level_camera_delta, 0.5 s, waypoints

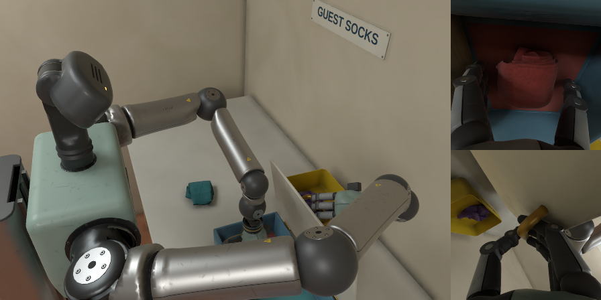R 244 716 726, -55 61 57, -83 -47 -30, 2, tips 0 -12 145, 23 -4 143, 0 8 146, -23 7 146. L 84 980 773, 6 100 2, -33 0 94, 126, tips 0 76 145, 23 -74 147, 0 -74 147, -23 -74 147. Base. Camera 1017, 0 58 81, 100 1 0

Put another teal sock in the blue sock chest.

R500497499500500499498t500516491i500501500m500499500r500499500 L493413503t500500500i500499500m500500500r500500500 B500500500
